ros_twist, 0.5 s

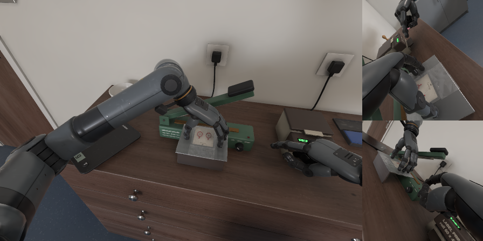R 447 -205 937, 31 30 -90, 67 61 43, 0, tips 35 77 94, 29 110 121, 6 40 65, -13 37 59. L 502 30 925, 0 -1 -100, 0 100 -1, 84, tips 17 4 123, 28 -97 124, 6 -97 124, -17 -97 121. Camera 131 18 1324, 73 16 -67, 22 -98 0

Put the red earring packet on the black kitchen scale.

right_twist: {linear: {x: 0.000, y: 0.000, z: 0.000}, angular: {x: 0.00, y: 0.00, z: 0.00}}
right_gripper: {position: 0.000}
right_thumb: {thumb_x: 0.000, thumb_y: 0.000, thumb_z: 0.000}
right_index: {index_x: 0.000, index_y: 0.000, index_z: 0.000}
right_middle: {middle_x: 0.000, middle_y: 0.000, middle_z: 0.000}
right_ring: {ring_x: 0.000, ring_y: 0.000, ring_z: 0.000}
left_twist: {linear: {x: -0.001, y: 0.000, z: 0.009}, angular: {x: 0.00, y: -0.01, z: 0.00}}
left_gripper: {position: 0.065}
left_thumb: {thumb_x: 0.000, thumb_y: -0.024, thumb_z: 0.000}
left_index: {index_x: -0.002, index_y: 0.024, index_z: 0.000}
left_middle: {middle_x: 0.000, middle_y: 0.023, middle_z: -0.001}
left_ring: {ring_x: 0.003, ring_y: 0.020, ring_z: 0.000}
